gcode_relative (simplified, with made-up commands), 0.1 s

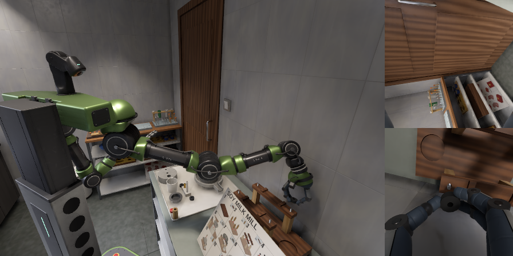R 380 -894 221, 0 3 -100, 34 94 3, 18, tips 0 -18 145, 12 15 146, -12 19 146. L 598 58 191, 90 -28 -33, -30 14 -94, 126, tips 0 103 127, 12 -102 129, -12 -102 129. Base. Camera -381 -786 805, 83 43 -36, 46 -89 -1

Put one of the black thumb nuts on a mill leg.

T1 G91 G1 X-0.2 Y-0.1 Z0.7 A-0.1 B-0.7 C2.0 S2.9
T1 M100 (thumb) 0.0 -1.0 0.0
T1 M100 (middle) 0.0 1.1 0.1
